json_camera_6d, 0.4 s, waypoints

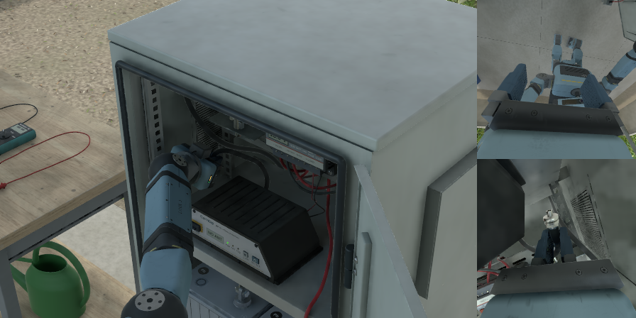R -59 6 1667, 43 -11 90, -81 -48 33, 15. L -530 -262 1254, 3 84 55, 73 35 -58, 94. Camera 1020, -3 -84 -55
{"right": {"position": [-0.059, 0.006, 1.667], "rotation": [-0.391, 0.870, 0.299, -0.813, -0.479, 0.330], "gripper": 0.015}, "left": {"position": [-0.530, -0.262, 1.254], "rotation": [0.679, -0.416, 0.605, 0.734, 0.355, -0.579], "gripper": 0.094}}

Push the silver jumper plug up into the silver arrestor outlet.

{"right": {"position": [-0.042, -0.007, 1.651], "rotation": [-0.300, 0.945, 0.127, -0.783, -0.320, 0.533], "gripper": 0.014}, "left": {"position": [-0.531, -0.262, 1.254], "rotation": [0.679, -0.416, 0.605, 0.734, 0.354, -0.579], "gripper": 0.094}}
